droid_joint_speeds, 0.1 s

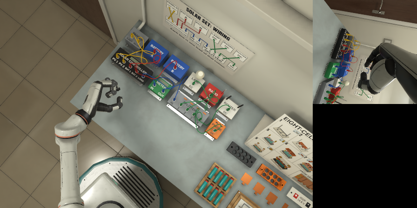R joints -61 -3 121 109 -53 -130, 506 358 247, 75 -45 -48, 51 86 -1, 9, tips 24 45 155, 25 89 157, 9 62 105, -14 57 94, -30 55 85. Torso joints 431. Base. Camera 441 90 1404, 12 11 -99, 72 -70 1

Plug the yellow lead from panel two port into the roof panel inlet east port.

[-0.09, -0.26, 0.22, 0.11, -0.10, -0.02, 0.93, 0.000, 0.000, 0.000, 0.000, 0.000, 0.000, 0.000, 0.000, 0.000, 0.000, 0.000, 0.000, 0.000, 0.000, 0.000, 0.000, 0.000, 0.000, 0.00]
